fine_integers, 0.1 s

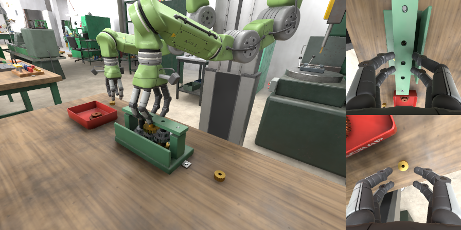R 364 -397 888, 0 0 -100, -36 -93 0, 45, tips 18 -31 146, 18 31 146, -18 30 146, -18 -30 147. L 508 -7 955, 0 0 -100, 100 -2 0, 34, tips 18 25 146, 18 -25 146, -18 -25 146, -18 25 145. Base. Camera 832 311 1176, -72 -54 -44, -61 79 3
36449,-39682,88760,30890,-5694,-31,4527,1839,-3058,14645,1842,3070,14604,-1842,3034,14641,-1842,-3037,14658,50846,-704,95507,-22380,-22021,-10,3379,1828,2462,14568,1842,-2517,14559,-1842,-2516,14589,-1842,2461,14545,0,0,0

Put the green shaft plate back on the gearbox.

36418,-39704,88757,30889,-5694,-26,4552,1858,-2985,14642,1842,3091,14604,-1842,2964,14639,-1842,-3046,14658,50821,-712,95165,-22406,-22012,-18,1886,1828,400,13803,1842,458,13373,-1842,544,13378,-1842,-437,13344,-7,-2,0
